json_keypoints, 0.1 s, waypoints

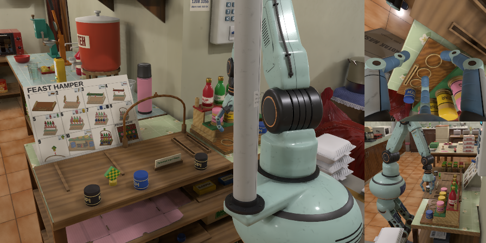R 337 -156 112, 1 -1 -100, 100 -3 1, 66, tips 0 -41 147, 36 20 146, -36 20 147. Base. Camera -491 666 634, 75 -52 -40, -56 -83 3
{"arm": {"points": [335.6, -154.3, 232.2, 293.6, -154.8, 111.8, 379.8, -157.3, 112.7], "thumb": [0.0, -41.2, 146.6], "index": [35.6, 20.3, 146.1], "middle": [-35.7, 20.5, 147.0]}, "base": [0.0, 0.0, 0.000]}

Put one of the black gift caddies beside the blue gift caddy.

{"arm": {"points": [315.3, -52.0, 236.1, 273.2, -51.3, 115.7, 359.9, -53.8, 116.6], "thumb": [0.0, -41.6, 146.6], "index": [35.3, 19.9, 146.1], "middle": [-36.5, 20.8, 146.9]}, "base": [0.1, 0.5, 0.000]}
